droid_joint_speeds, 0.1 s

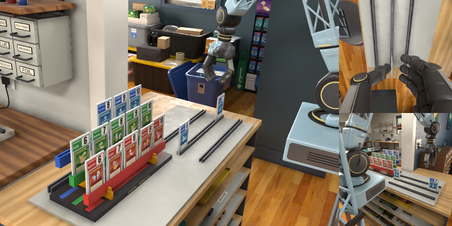R joints 9 20 -22 118 15 41 -36, 566 -255 251, 8 0 -100, 99 -7 8, 22, tips 0 -24 176, 30 21 178, 0 21 178, -30 22 178. Torso joints 583. Base. Camera 92 1245 743, 39 -83 -40, -89 -45 5

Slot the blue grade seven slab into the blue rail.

[0.39, 0.34, 0.12, -0.06, 0.23, -0.24, -0.46, 0.86, 0.000, 0.000, 0.000, 0.000, 0.000, 0.000, 0.000, 0.000, 0.000, 0.000, 0.000, 0.000, 0.001, 0.000, 0.000, 0.00]
